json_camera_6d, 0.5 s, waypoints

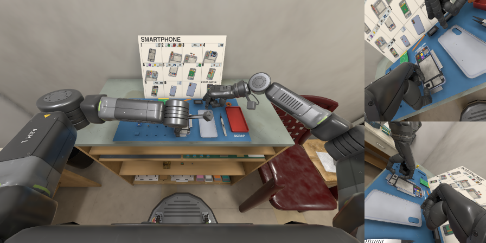R 118 -68 597, -33 50 80, -91 -40 -12, 0, tips 21 45 80, 17 48 124, 6 44 75, -10 40 66, -23 39 60. L -23 40 568, -7 70 72, 8 72 -69, 11, tips 17 -29 106, 18 -65 108, 6 -43 74, -10 -40 66, -22 -39 59. Base. Head 0 50. Camera 496, 0 -61 -79
{"right": {"position": [0.118, -0.068, 0.597], "rotation": [-0.258, 0.767, -0.587, -0.908, -0.400, -0.124], "gripper": 0.000, "thumb": [0.021, 0.045, 0.080], "index": [0.017, 0.048, 0.124], "middle": [0.006, 0.044, 0.075], "ring": [-0.010, 0.040, 0.066], "little": [-0.023, 0.039, 0.060]}, "left": {"position": [-0.023, 0.040, 0.568], "rotation": [0.994, -0.012, 0.107, 0.083, 0.719, -0.690], "gripper": 0.011, "thumb": [0.017, -0.029, 0.106], "index": [0.018, -0.065, 0.108], "middle": [0.006, -0.043, 0.074], "ring": [-0.010, -0.040, 0.066], "little": [-0.022, -0.039, 0.059]}, "base": [0.000, 0.000, 0.000], "head": [-0.002, 0.874]}

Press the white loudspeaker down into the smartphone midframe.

{"right": {"position": [0.118, -0.068, 0.596], "rotation": [-0.258, 0.767, -0.587, -0.908, -0.400, -0.124], "gripper": 0.000, "thumb": [0.021, 0.045, 0.080], "index": [0.017, 0.048, 0.125], "middle": [0.006, 0.043, 0.075], "ring": [-0.010, 0.040, 0.066], "little": [-0.022, 0.038, 0.060]}, "left": {"position": [-0.025, 0.046, 0.576], "rotation": [0.994, -0.010, 0.108, 0.083, 0.712, -0.697], "gripper": 0.010, "thumb": [0.017, -0.028, 0.106], "index": [0.018, -0.065, 0.108], "middle": [0.006, -0.043, 0.075], "ring": [-0.010, -0.040, 0.065], "little": [-0.021, -0.039, 0.059]}, "base": [0.000, 0.000, 0.000], "head": [-0.004, 0.872]}
